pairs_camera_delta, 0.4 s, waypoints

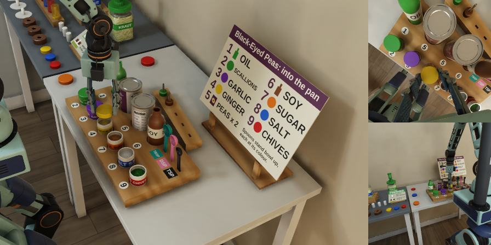R -239 -49 1304, -5 75 66, 99 10 -3, 52. Base. Camera 951, 5 -75 -65

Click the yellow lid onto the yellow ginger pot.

position x=-3 y=+19 z=+8 rotation rx=+0.1 ry=+0.2 rz=+0.1 grip=-12 | base forward=+0 left=+0 turn_left=+0.0
